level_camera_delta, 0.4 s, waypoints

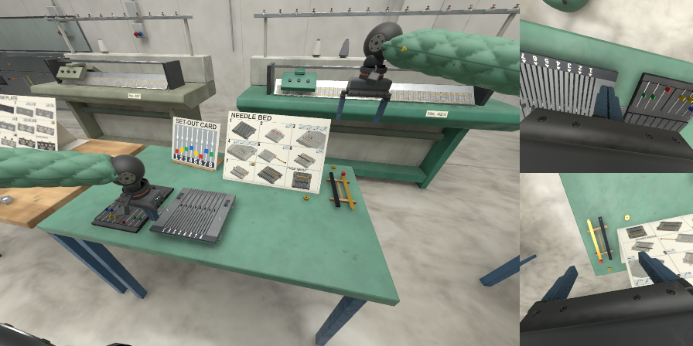R 332 221 602, 0 100 0, -98 0 20, 110. L -372 505 413, 0 100 3, -98 -1 20, 1. Base. Head 12 37. Camera 590, 0 60 80, 100 0 0

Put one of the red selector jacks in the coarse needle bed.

R500500500 L529507496500500500499 B500500500
